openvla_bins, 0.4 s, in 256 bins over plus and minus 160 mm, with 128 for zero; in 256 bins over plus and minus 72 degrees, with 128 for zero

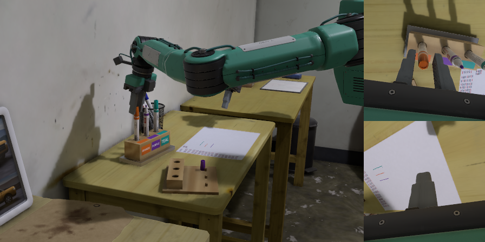R 179 -64 1853, -27 96 -8, 52 22 82, 0. L -151 -39 1471, -20 91 38, 52 -23 82, 27. Camera 550, 2 -96 -28

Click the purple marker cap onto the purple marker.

128 128 128 128 128 128 1 128 123 126 128 128 127 62
